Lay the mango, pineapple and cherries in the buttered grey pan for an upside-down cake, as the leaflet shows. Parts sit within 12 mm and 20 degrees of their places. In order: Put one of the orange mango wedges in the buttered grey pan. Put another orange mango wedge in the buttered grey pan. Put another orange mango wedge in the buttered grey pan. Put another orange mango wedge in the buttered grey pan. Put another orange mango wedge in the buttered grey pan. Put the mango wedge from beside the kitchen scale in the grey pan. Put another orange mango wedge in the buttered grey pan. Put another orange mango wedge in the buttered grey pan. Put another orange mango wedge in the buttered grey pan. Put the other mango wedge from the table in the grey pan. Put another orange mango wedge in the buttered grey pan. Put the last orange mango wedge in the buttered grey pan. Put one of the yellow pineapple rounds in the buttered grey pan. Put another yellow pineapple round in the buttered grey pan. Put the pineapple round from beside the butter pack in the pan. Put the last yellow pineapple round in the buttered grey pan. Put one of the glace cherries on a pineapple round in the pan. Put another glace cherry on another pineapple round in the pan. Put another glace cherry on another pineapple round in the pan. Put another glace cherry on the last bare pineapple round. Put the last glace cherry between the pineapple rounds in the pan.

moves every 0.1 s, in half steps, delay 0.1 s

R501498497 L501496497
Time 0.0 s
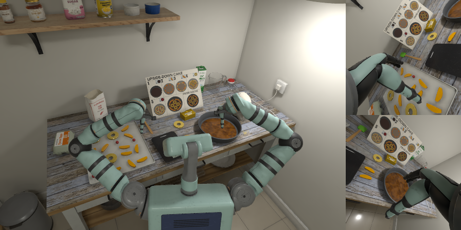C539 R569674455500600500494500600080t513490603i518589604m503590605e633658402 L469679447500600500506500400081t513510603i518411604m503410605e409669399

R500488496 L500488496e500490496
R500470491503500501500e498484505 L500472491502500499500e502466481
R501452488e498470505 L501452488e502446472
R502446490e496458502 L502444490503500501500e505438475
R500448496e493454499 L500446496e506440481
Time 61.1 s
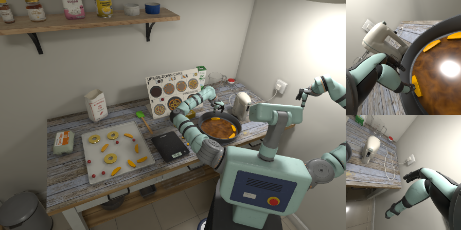C539 R679658476500600500524500597080t513490603i518589604m503590605e723643405 L589721533500600500407500463023t512486605i513436606m505464562e513688478

L502484481500464500500t500499500i500502500m500500501
L500486482500466500500t500499500i500503499m500500501
L498488483500466500500t500496500i500506499m500500499
L498490483500464500500t500499500i500501500m500499500
L498488483499464498500t500495500i500504500m500500499
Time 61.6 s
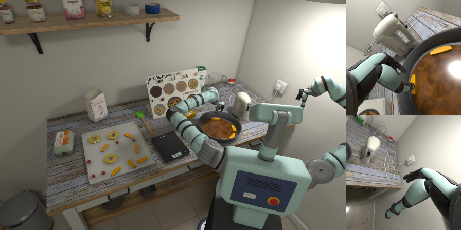C539 R679658476500600500524500597080t513490603i518589604m503590605e723643406 L589718529500600501425500433018t513483604i513442605m505463561e509682475

L496492484500464500500t499500500i500496500m500500501
L495492485500464500500i500497500
L495494485500464500500t500501500
L494494487500464500500t500501500
L490496489500464500500
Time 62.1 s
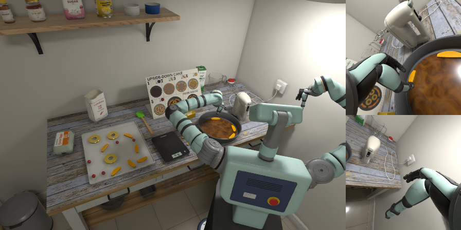C539 R679658476500600500524500597080t513490603i518589604m503590605e723643406 L588717526500600501453501412019t512483604i513439605m505463562e508678474

L488496490500464500500t500503500i500497500
L487496491498464501500
L485496492498466501500
L480498496500466500500
L476500501500464500500
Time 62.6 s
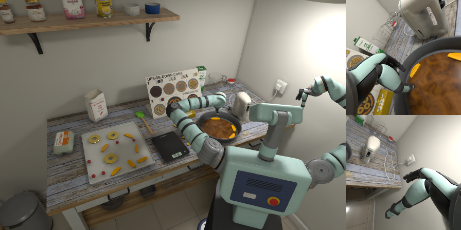C539 R679658476500600500524500597080t513490603i518589604m503590605e723643406 L584717524500600500485500401023t512485604i513436605m505463562e509675474

L469500505500466500500
L464502509501468502500
L465506511501474502500
L471510513500482500500
L481506507
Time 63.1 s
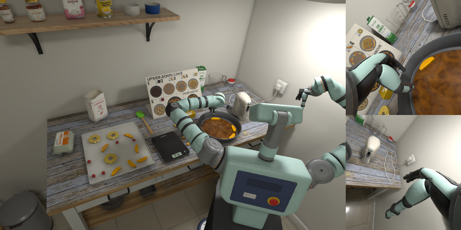C539 R679658476500600500524500597080t513490603i518589604m503590605e723643406 L575718527500600500511500401023t512485604i513436605m505463562e509674473

hold
hold
hold
B499501502
B498503509
B496507520
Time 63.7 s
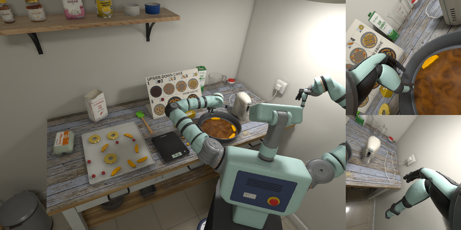C539 R678658476500600500523501597080t513490603i518589604m503590605e722643407 L572719527500600500514500401023t512485604i513436605m505463562e506674472

B494510531
B491513541
B489517550
B487520557
B486521564
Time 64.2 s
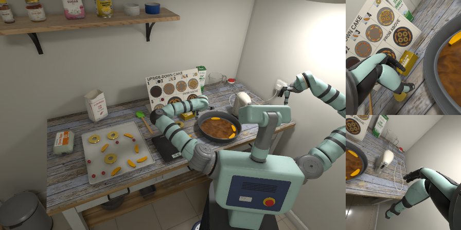C539 R650658484500600500507501600080t513490603i518589604m503590605e706643423 L538719516500600500530500405023t512485604i513436605m505463562e482674451

B484523570
B483524574
B483525577
B483525578
B482525577
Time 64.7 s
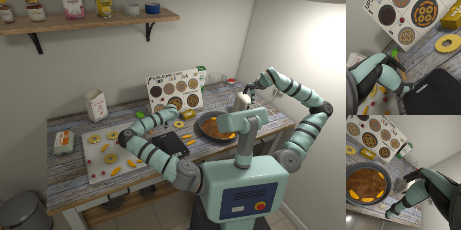C539 R602658486500600500478501598080t513490603i518589604m503590605e673643444 L485719485500600500556500417023t512485604i513436605m505463562e450674407

B483525575
B484524571
B485522567
B486519561
B488517553
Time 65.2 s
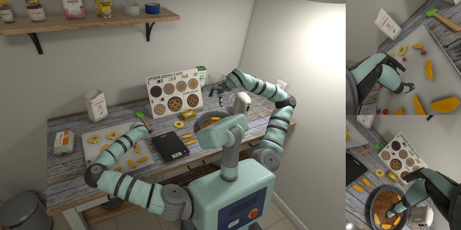C539 R558658475501600500453501588080t513490603i518589604m503590605e638643454 L445719444500600500576500435023t512485604i513436605m505463562e433674359

B490515544
B493512535
B495508524
B497505514
hold
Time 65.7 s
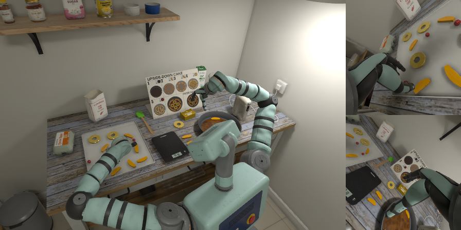C539 R539658467501600500443500582080t513490603i518589604m503590605e622643455 L432719422500600500583500444023t512485604i513436605m505463562e430674337

hold
hold
hold
hold
L500524496500498500500
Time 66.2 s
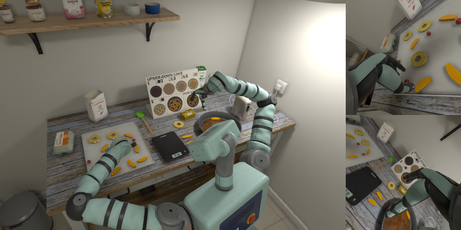C539 R540658467500600500443500582080t513490603i518589604m503590605e622643455 L432719422500600500583500444023t512485604i513436605m505463562e430674336

L499552494500496500500
L500568496500496500500
L501572497500496500500
L501558497
L503540496
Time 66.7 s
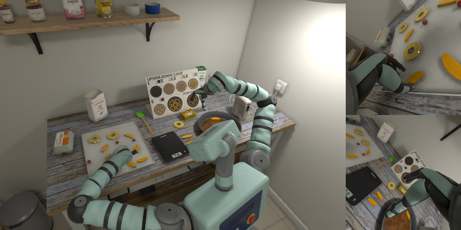C539 R540658467500600500443500582080t513490603i518589604m503590605e622643455 L431736422500600500585500447023t512485604i513436605m505463562e429682338

L503520496
hold
hold
Lt501497500i500502500
Lt501495500i500504500
Lt500495500
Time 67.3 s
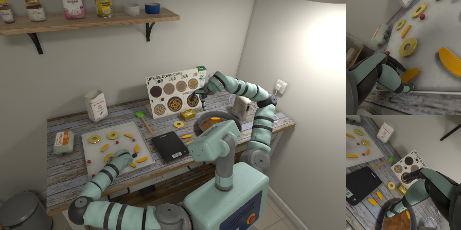C539 R540658467500600500443500582080t513490603i518589604m503590605e622643455 L432739421500600500585500447020t513483604i513437605m505463562e429683338

Lt500496500i500504500
Lt500496500i500504500
Li500504500
Lt500497500i500504500
Lt500496500i500504500
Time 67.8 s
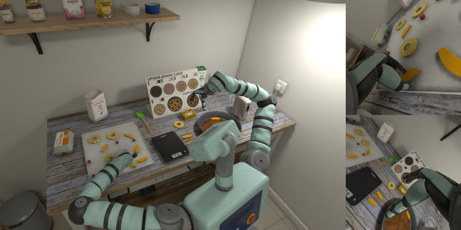C539 R540658467500600500443500582080t513490603i518589604m503590605e622643455 L432739421500600500585500447012t513478604i513443605m505463562e429683338

Li500504500
Lt500501500i499500500
Lt500497499i500504499m500500499
Lt500496499m500500497
L503498501t500494499i501505499
L502496508m500500497
L501496515m500500497
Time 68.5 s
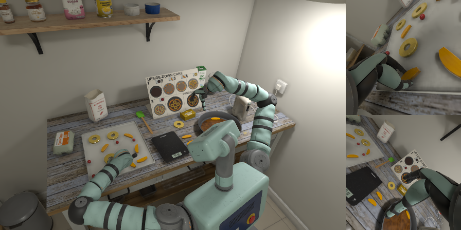C539 R540658467500600500443500582080t513490603i518589604m503590605e622643455 L432739422500600500585500447010t513477604i513445605m505463560e429683338

L501498511
Li500505499m500500498
L502496499
hold
Lt500496499i501504499m500500499
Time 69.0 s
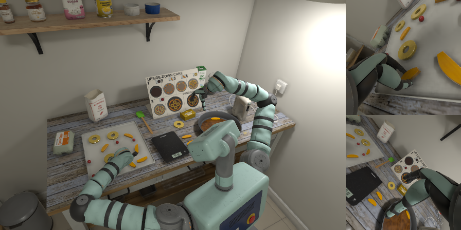C539 R540658467500600500443500582080t513490603i518589604m503590605e622643455 L432739424500600500585500447009t513476604i513445605m506463557e429684340

Lt500499500i500501500m500499500
Lt500501500i500499500m500500501
Lt500501500i500498500m500500501
Lt500502500i500498500
Lt500503500i500497500
Lt500506500i500495500m500500501
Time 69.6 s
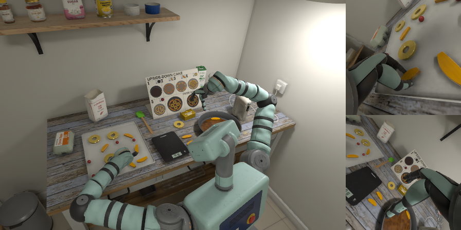C539 R540658467500600500443500582080t513490603i518589604m503590605e622643455 L432739424500600500585500447013t513478605i513443605m506463557e429684340

Lt500507500i500493500m500500502
Lt500506500m500500504
hold
Lm500500503
hold
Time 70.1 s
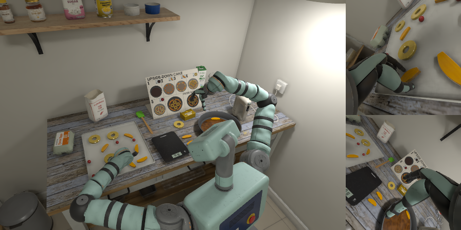C539 R540658467500600500443500582080t513490603i518589604m503590605e622643455 L432739424500600500585500447024t512485605i513435605m506463561e429684340

L502494499
L502476499
L502456499500502500500t500503500i500498500
L503450496500514500500t500508500i500492500
L503452496500526500500t500513500i500487500
